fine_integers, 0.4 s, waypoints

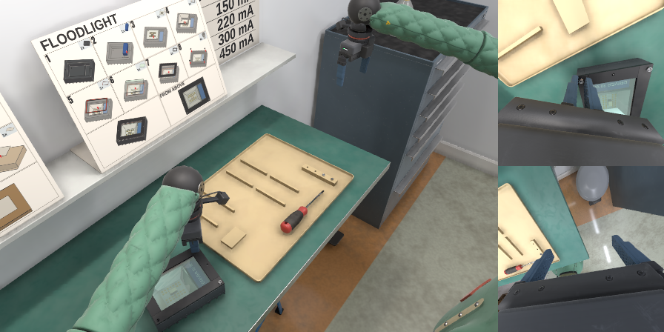R 759 -410 235, 0 0 -100, 0 -100 0, 110. L 684 280 62, 0 0 -100, -86 51 0, 13. Camera 150 557 863, 56 -48 -68, -67 -75 -2
75899,-41008,23483,31412,2,-33,11000,68437,28034,6204,15487,-27324,20,1300

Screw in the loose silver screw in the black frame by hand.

75866,-40995,23519,31405,0,-23,11000,68396,27995,6209,25532,-18305,-1,1300
